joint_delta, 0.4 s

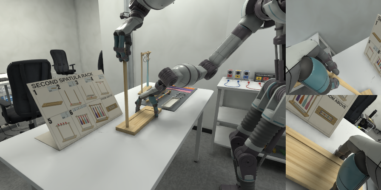R joints 47 -1 -64 78 -5 -85 75, 653 207 20, 1 1 -100, 97 -22 0, 106, tips 21 -4 153, 30 124 156, 6 121 155. L joints 116 53 -113 100 67 -99 126, 698 406 360, -1 0 -100, -16 -99 0, 4, tips 22 -46 153, 33 -73 154, 9 -69 153. Torso joints 550. Base. Camera 420 1089 420, 27 -91 -30, -96 -28 -1

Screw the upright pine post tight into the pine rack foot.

R501499501495502501499485t500518502i500492502m499492501 L535617477594396769094496t502484494i498509497m500504498 T499 B500500500
